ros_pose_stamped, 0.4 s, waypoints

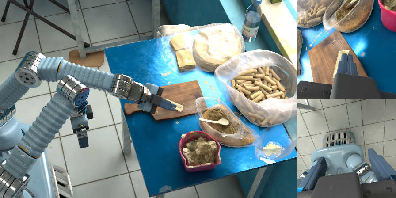R 356 -140 913, 0 0 -100, 0 -100 0, 94. L 692 -65 812, 77 -17 -61, -55 -68 -50, 1. Camera 322 -993 2286, 17 55 -82, 96 -28 1
right_pose: {position: {x: 0.3557, y: -0.1398, z: 0.9128}, orientation: {x: -1.000, y: 0.000, z: 0.001, w: 0.001}}
right_gripper: {position: 0.0940}
left_pose: {position: {x: 0.6919, y: -0.0652, z: 0.8122}, orientation: {x: -0.809, y: 0.390, z: -0.427, w: 0.101}}
left_gripper: {position: 0.0009}

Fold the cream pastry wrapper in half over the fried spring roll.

right_pose: {position: {x: 0.3556, y: -0.1399, z: 0.9129}, orientation: {x: -1.000, y: 0.000, z: 0.001, w: 0.000}}
left_pose: {position: {x: 0.6951, y: -0.0615, z: 0.8070}, orientation: {x: -0.800, y: 0.396, z: -0.434, w: 0.121}}
left_gripper: {position: 0.0000}
